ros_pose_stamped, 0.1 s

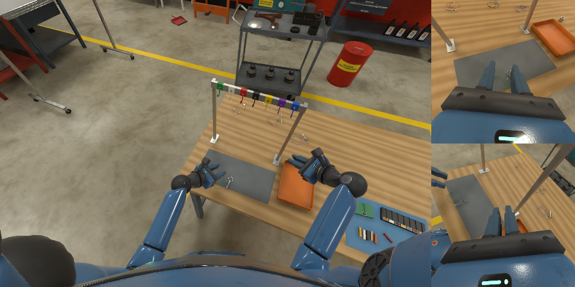R 489 -296 244, 70 40 -59, 65 -69 30, 13. L 500 -6 119, 56 -63 -54, -77 -63 -6, 35. Camera 102 2 901, 57 1 -82, 3 -100 0
right_pose: {position: {x: 0.4887, y: -0.2963, z: 0.2443}, orientation: {x: -0.802, y: -0.390, z: -0.451, w: 0.031}}
right_gripper: {position: 0.0130}
left_pose: {position: {x: 0.4999, y: -0.0062, z: 0.1189}, orientation: {x: 0.787, y: -0.388, z: 0.445, w: 0.181}}
left_gripper: {position: 0.0353}

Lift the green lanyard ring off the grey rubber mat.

right_pose: {position: {x: 0.4898, y: -0.2957, z: 0.2463}, orientation: {x: -0.799, y: -0.394, z: -0.453, w: 0.031}}
left_pose: {position: {x: 0.5009, y: -0.0414, z: 0.0828}, orientation: {x: 0.802, y: -0.365, z: 0.437, w: 0.182}}
